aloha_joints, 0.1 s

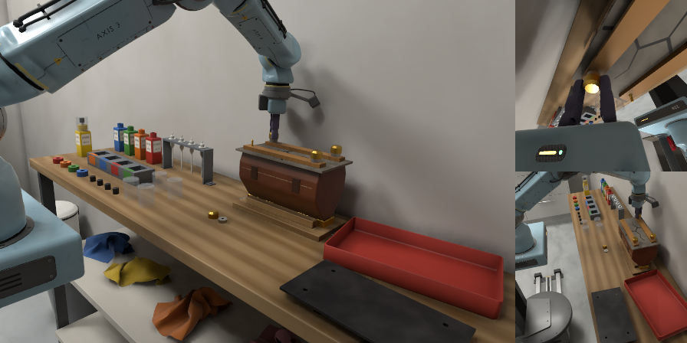R joints 28 50 37 75 -52 76 -146, 668 -91 187, 0 0 -100, -68 -73 0, 24. Torso joints 540. Base. Camera -27 -654 350, 72 63 -28, 67 -74 5
[0.490, 0.877, 0.647, 1.310, -0.916, 1.332, -2.551, 0.33, 0.540, 0.000, 0.000, 0.000]

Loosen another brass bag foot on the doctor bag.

[0.493, 0.879, 0.650, 1.305, -0.919, 1.338, -2.576, 0.00, 0.540, 0.000, 0.000, 0.000]
